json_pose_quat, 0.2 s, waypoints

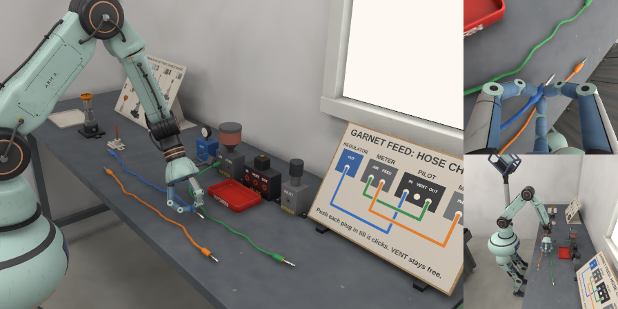R 406 -125 891, 2 -57 -82, -85 -44 29, 12, tips 0 -15 132, 11 6 131, -12 8 132. Base. Camera -89 -1036 1533, 51 75 -42, 83 -56 0
{"arm": {"position": [0.406, -0.125, 0.891], "rotation": [0.258, 0.835, -0.460, 0.156], "gripper": 0.012, "thumb": [0.000, -0.015, 0.132], "index": [0.011, 0.006, 0.131], "middle": [-0.012, 0.008, 0.132]}, "base": [0.000, 0.000, 0.000]}

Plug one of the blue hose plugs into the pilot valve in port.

{"arm": {"position": [0.407, -0.125, 0.894], "rotation": [0.262, 0.836, -0.454, 0.161], "gripper": 0.000, "thumb": [0.000, -0.011, 0.129], "index": [0.010, 0.006, 0.131], "middle": [-0.008, 0.002, 0.128]}}
